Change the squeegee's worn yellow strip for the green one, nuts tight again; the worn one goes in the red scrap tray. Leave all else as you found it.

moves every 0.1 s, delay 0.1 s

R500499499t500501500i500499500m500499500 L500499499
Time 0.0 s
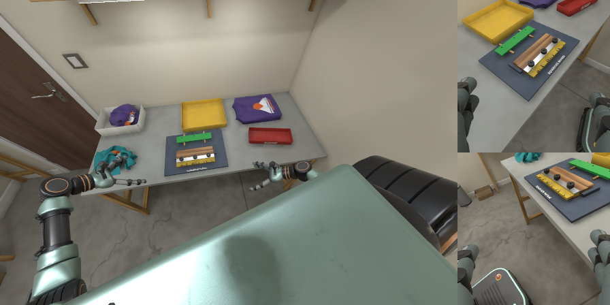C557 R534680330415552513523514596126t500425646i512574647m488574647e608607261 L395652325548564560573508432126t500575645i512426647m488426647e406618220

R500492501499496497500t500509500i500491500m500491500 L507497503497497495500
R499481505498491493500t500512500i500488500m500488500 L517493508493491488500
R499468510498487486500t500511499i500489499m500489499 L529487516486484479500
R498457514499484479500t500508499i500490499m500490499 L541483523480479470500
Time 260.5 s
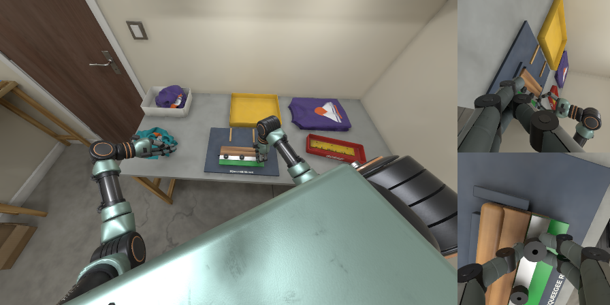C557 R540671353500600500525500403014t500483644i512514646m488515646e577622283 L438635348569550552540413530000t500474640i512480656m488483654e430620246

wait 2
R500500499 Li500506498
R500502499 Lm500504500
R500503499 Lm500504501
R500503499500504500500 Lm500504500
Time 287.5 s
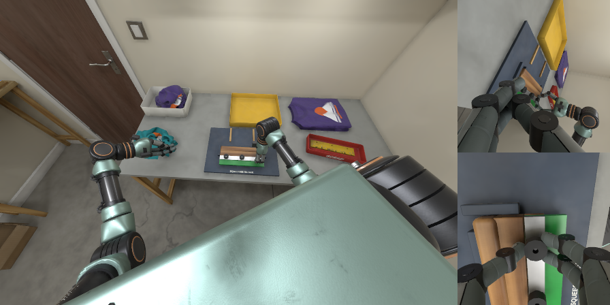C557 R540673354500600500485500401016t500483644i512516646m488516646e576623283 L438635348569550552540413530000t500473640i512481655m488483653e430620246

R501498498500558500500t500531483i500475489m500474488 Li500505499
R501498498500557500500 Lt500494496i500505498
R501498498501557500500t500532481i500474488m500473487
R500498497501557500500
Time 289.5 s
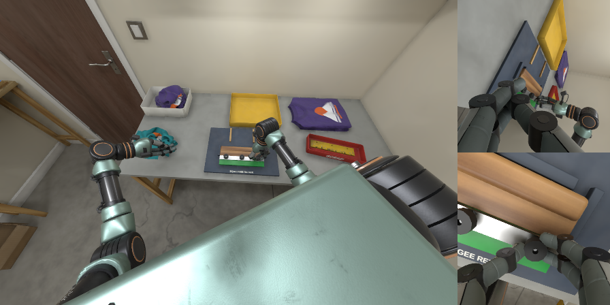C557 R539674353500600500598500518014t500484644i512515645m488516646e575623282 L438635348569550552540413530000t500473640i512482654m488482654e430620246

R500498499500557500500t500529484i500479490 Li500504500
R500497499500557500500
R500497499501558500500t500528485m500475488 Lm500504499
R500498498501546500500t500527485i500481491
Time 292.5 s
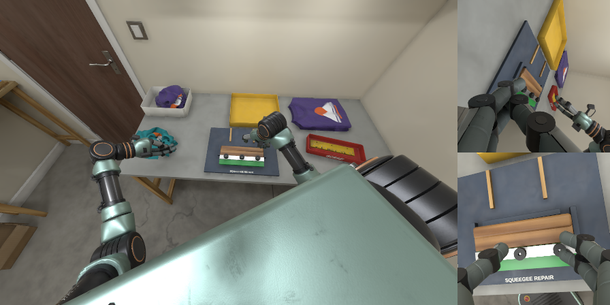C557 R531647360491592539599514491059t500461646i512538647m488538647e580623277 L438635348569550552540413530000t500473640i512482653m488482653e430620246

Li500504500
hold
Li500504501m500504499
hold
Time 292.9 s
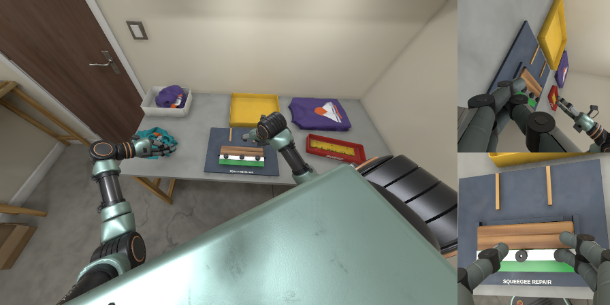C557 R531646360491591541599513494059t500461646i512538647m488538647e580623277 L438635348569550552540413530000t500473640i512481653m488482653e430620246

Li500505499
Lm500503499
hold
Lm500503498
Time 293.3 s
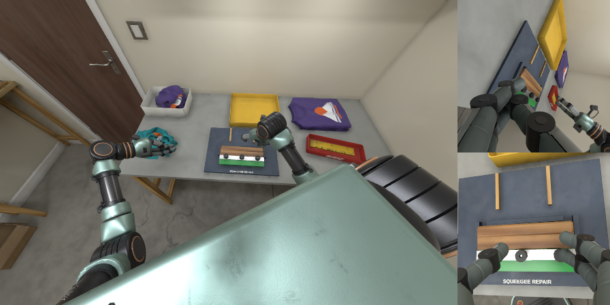C557 R531646360491591541599513494059t500461646i512538647m488538647e580623277 L438635348569550552540413530000t500473640i512481654m488483653e430620246

hold
Lm500503499
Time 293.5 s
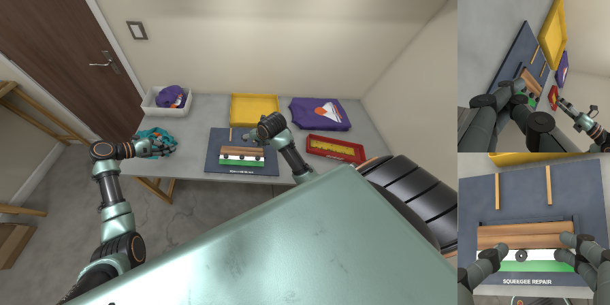C557 R531646360491591541599513494059t500461646i512538647m488538647e580623277 L438635348569550552540413530000t500473640i512481654m488483652e430620246

Li500505498m500503500
Lm500503501
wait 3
Li500504500m500504499
hold
Li500504500
hold
Lt500494496m500504499
Lt500495495
Lt500495496
hold
Li500504499m500503499
Lt500494495
Lt500494496i500504498
Lt500495496m500503499
Lt500494496
hold
Lt500495495i500504500
Lt500495496m500504499
Lt500494496i500504501
Lt500495496m500503499
Lt500494496i500505499
Lt500496496m500503500
Lt500494496
Lt500495496m500503501
Lt500494496i500504499
Lt500495496
Lt500495496
Li500504498m500504499
Lt500494495i500504499
Lt500494496
Li500504500
Li500504501
Lm500504499
Lt500495496
Li500505499m500503498
hold
Lt500493495m500503499
Li500504498m500503500
Lt500494496m500503501
Lt500494495
Lt500495496i500504499
Li500504499
Lt500494495m500504499
Li500504500
Lt500494496
hold
Lm500503499
Lt500494495m500503498
hold
hold
Lt500494496i500504499m500503500
hold
Li500504498
Lt500494495
Lt500495495
Lt500494496
hold
Lt500494496i500504500
Lt500496497
hold
Lt500495496m500504499
Li500504499
Lt500494495
Lm500503499
Lt500494496
hold
Li500504499
Li500504498
Lt500495496
hold
hold
Lt500494496i500504500
Lm500503499
Li500504501
Lt500496496i500504500
Lm500504499
Lt500496497
Lt500494496
Lt500494496i500504499m500503500
hold
Li500504498m500503501
hold
Lm500504500
Lt500494495m500504499
Lt500494496i500504500
hold
Li500504501m500504499
Lt500495496i500504500
Lm500504498
hold
Lt500494495
Li500504498m500503500
Lt500494496
hold
hold
Li500504500
Lt500495496i500504501
hold
hold
Lt500494495
Li500504499m500503500
Lt500494496i500504498
Lm500503501
Lm500503500
Lt500494495
Lt500494496i500504500
Lt500494495m500504499
Lt500493495i500504501
Lt500495496i500504500m500504498
Lt500494495
hold
Li500504499
Li500504498m500503500
Lm500503501
Lm500503501
hold
Lm500504499
Li500503500
hold
Li500504501
Lm500503499
Li500504500m500503498
hold
Li500504499m500503499
Li500504498m500502500
Lm500502501
Lm500503501
Lm500503500
hold
hold
Li500504500m500503499
Li500504501
Li500504500m500503499
Li500504499m500503499
hold
Lm500503499
Li500504499
Li500504498
hold
Lm500503500
done
